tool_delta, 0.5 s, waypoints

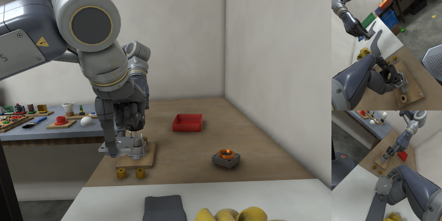R -100 157 379, 0 100 0, 3 0 100, 34, tips 16 13 124, 16 80 126, 6 45 63, -10 43 56, -22 42 51. L -114 202 650, 0 100 0, 3 0 100, 52, tips 15 -14 125, 24 -80 126, 6 -80 125, -10 -42 57, -22 -41 51. Base. Camera 326, -2 26 97, 100 6 0

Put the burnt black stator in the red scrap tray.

R500500500500500500485t502530494i503470493m500500500r500500500l501499500 L470544467500500489486t503463490i498519497m499520495r500500500l500499499 B500500500
